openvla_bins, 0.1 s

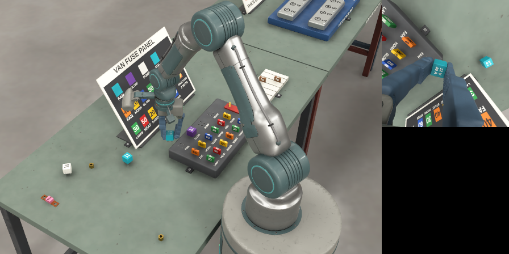R -87 27 1806, -1 75 66, -100 -1 0, 26. Base. Camera 1346, 0 -74 -67

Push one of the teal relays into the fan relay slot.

137 126 135 128 148 146 1 128 128 128
